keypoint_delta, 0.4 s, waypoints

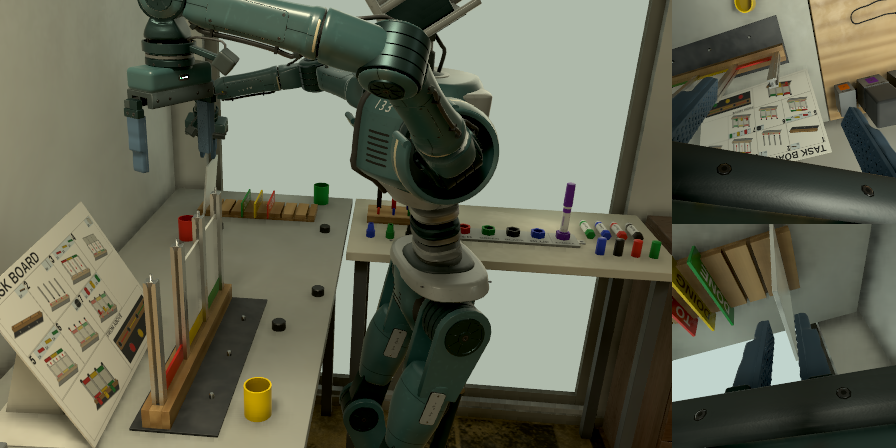R -349 569 1936, -5 93 36, -99 -9 8, 20. L -213 274 928, 0 100 0, -56 0 -83, 110. Base. Camera 763, 1 37 93, 100 -3 0

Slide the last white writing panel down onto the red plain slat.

R503519545498501500498500500 L500500500 B500500500
